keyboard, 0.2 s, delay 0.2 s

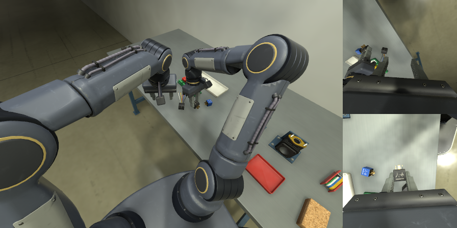R 120 535 470, 15 97 -18, -77 0 -64, 27. L -36 410 395, 2 96 29, -100 3 -1, 58. Camera 628, 0 80 60, 100 0 0

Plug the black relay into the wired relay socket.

R> d3 r13 s6 i6 q3 j5 x27
